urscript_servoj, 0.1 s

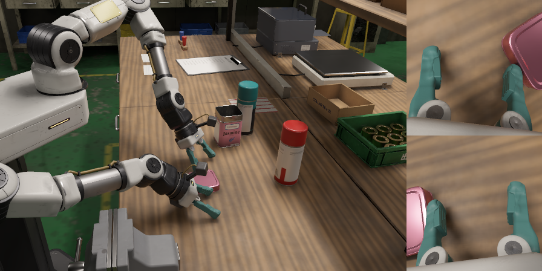R joints 5 115 81 79 19 -38 62, 506 237 17, 58 57 -59, 70 -71 0, 70. L joints 92 71 47 126 24 -25 84, 394 373 18, 59 5 -81, 9 -100 -1, 71. Torso joints 707. Camera 859 -357 624, -46 72 -52, 83 56 3
servoj([0.0812, 2.0152, 1.4111, 1.3703, 0.3305, -0.6668, 1.0795]) # right
rq_move(5) # right
servoj([1.6044, 1.2418, 0.8245, 2.2026, 0.4169, -0.4331, 1.4641]) # left
rq_move(3) # left
set_torso([0.707])

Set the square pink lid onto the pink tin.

servoj([0.0817, 2.0181, 1.4078, 1.3669, 0.3306, -0.6554, 1.0787]) # right
rq_move(0) # right
servoj([1.6072, 1.2538, 0.8230, 2.1984, 0.4089, -0.4350, 1.4651]) # left
rq_move(0) # left
